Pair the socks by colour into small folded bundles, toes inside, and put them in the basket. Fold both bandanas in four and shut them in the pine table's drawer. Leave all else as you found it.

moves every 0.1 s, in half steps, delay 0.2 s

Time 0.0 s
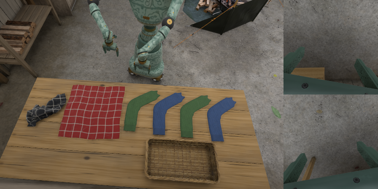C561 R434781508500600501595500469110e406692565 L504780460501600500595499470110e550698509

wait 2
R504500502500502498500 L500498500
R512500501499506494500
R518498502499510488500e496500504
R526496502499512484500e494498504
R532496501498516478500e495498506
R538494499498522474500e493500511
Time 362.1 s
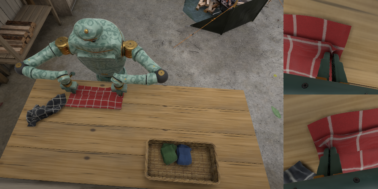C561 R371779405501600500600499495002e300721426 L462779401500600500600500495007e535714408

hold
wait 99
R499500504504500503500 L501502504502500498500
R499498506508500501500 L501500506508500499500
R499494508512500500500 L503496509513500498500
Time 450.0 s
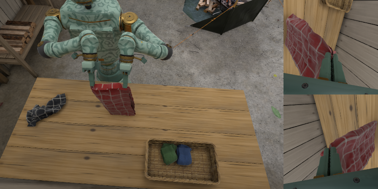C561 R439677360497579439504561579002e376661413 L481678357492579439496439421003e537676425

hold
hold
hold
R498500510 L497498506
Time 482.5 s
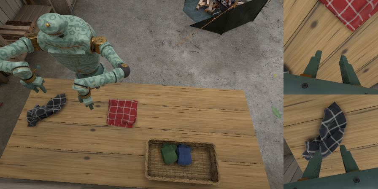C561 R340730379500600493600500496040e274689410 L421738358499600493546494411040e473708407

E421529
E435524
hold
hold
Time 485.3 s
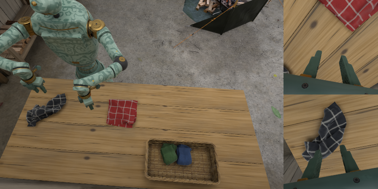C561 R340730379500600493600500496040e276681415 L421738358499600493546494411040e469700415

Re504486511 L500498502e490482512
R498498500e504486509 Le490482512
Re504488509 Le492484510
R500498502e503490507 L500498500e493486507
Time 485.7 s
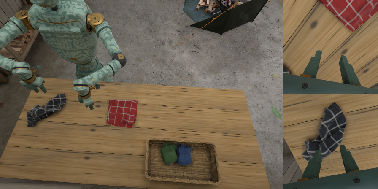C561 R340730379500600493600500496040e277677418 L421738358499600493546494411040e466695418

R500498502e503492506 L500496500e495488505
Re503492504 Le495490505
R500496502
R500496502
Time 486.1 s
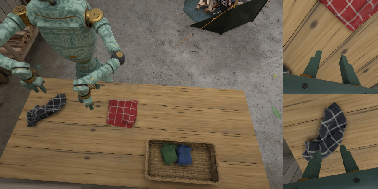C561 R340730379500600493600500496040e277675420 L421738358499600493546494411040e465692419

hold
hold
hold
R483504509494488503500 L486496511500486500500
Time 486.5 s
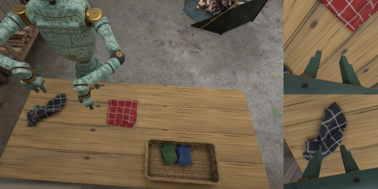C561 R340730379500600493600500496040e278675420 L421738358499600493546494411040e465692420

R467514517487474507500 L473498519502472502500
R457518518485468509500 L464498523502468502500
R459516518485468509500 L466498523502468502500
R460518516485468509500 L468500522502468502500
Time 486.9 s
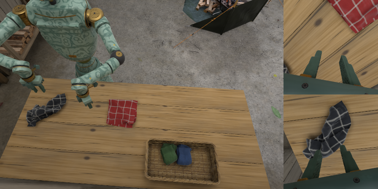C561 R336732381498599487600503507040e274677421 L418738361499600494557495418040e465692419

R462518515485470509503 L468502524504466501497
R464518515485470509500 L466500525504468501497
R466518513485468507500 L468500522502468502500
R468518512485468507500 L468500522502468502500
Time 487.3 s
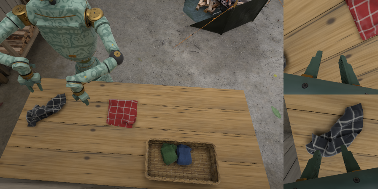C561 R327737385496597474594512532043e263682428 L410738366500600496577497436037e462690418

R470518512485470509500 L468502524502466502500
R473516509485470509500 L470502524502468502500
R475518509485468509500 L470502524502468502500
R477518508485468509500 L470502522504468501500
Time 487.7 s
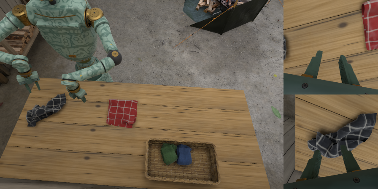C561 R321740387498594465585520548043e257685434 L404739370500600497588498453037e461689417

R479518506485470509500 L468502522504468501500
R484518503485470507500 L470504524502468502500
R489518504485470507500 L470504524502468502500
R488518502485476507500 L472504524502470500500
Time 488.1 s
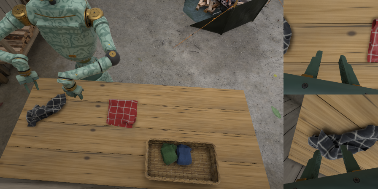C561 R316745388502589454569532565043e249690443 L397740375500600499597500478037e458687415

R488518502485484507500 L472504522500472500497
R490518500485488507500 L472504522500472502500e487504498
R492518500485490507500 L472506524500474502500
R490518500485490507500 L472508524500474500500
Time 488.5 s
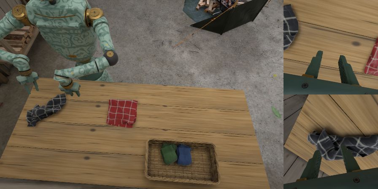C561 R314748388505584446558542570043e246692447 L392741379500600500600500497034e456686414

R490520500487490507500 L472510524500474500500
R491518498487490507500 L472510524500474500500
R491518496485488507500 L472512524500474500500
R491518496485488507500 L474512523500474500500
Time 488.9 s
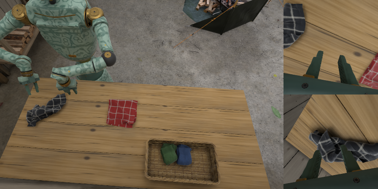C561 R312752388505578438551551569043e245695451 L386742384500600500599500516034e453687413

R491518496487490507500 L474510521500474500497
R493518495485490505500 L474512523500474500500
R495518495485488505500 L474514523500474502500
R495518495485488507500 L474516525500474502500
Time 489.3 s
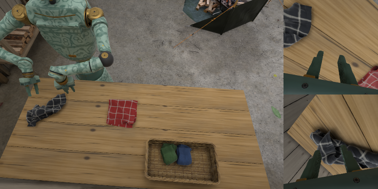C561 R310757387507571430541562567043e243698455 L379746389500600500593500537031e448686412

R495516493487490507500 L474516523500474500500
R495518493487490507500 L476516523500474500500
R497518493485488507500 L476516523500474500500
R497518493485488507500 L474516525500474500500
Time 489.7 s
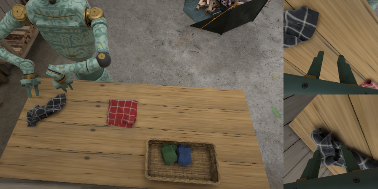C561 R309760385510565425534569564043e243700457 L374749394500600500586500552031e445687411

R499516492487490507500 L478516523500476500500
R499510494493494503500 L487510515500484502500
R500504498
hold
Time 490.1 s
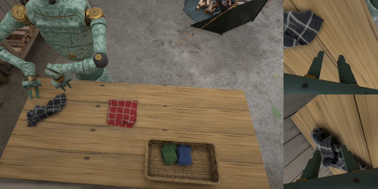C561 R308765383513558419526577559043e243702459 L369752398500600500574500567031e440688410

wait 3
R500498500
R500498498 L500500498
hold
hold
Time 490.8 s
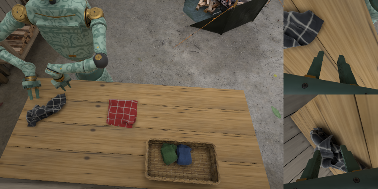C561 R308765383513558419526577559043e243702459 L370752398499600500574500567031e441688410

hold
R502506487
R501514475
R501516471
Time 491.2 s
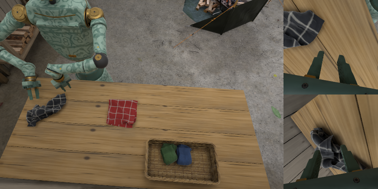C561 R308765383513558419526577559043e244703458 L369752398499600500574500567031e440688410

R501514473
R502512477
R502512479498500500497
R501510482
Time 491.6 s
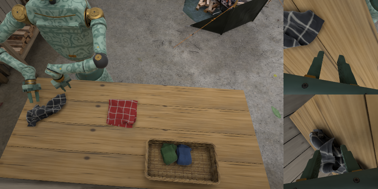C561 R309768377513558419526577559043e246704455 L369752398499600500574500567031e440688410

R501510484500500500500
R501508485
R502508487500500500496
R502508489
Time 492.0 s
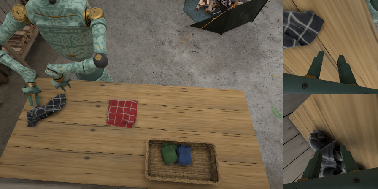C561 R309770373513557419525577558040e248706453 L369752398499600500574500567031e440688410

R500506492500500500493
hold
R500500500
hold
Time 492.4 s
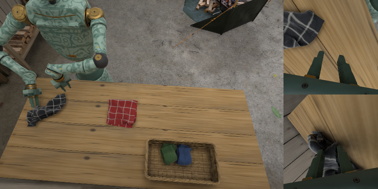C561 R309772370513557419526577558029e250707452 L369752398499600500574500567031e440688410

R502500500500500500492
R502500500
hold
hold
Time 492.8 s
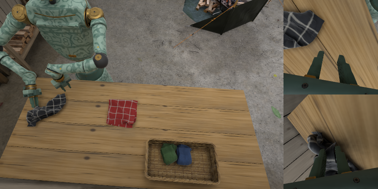C561 R309772370513557419526577558021e250707452 L369752398499600500574500567031e440688410

R500500500500500500493
hold
hold
hold
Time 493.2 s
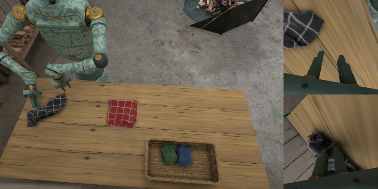C561 R309773370513557419526577559014e250707452 L369752398499600500574500567031e440688410

R500500502500500500496
hold
R500500502500500500497
hold
hold
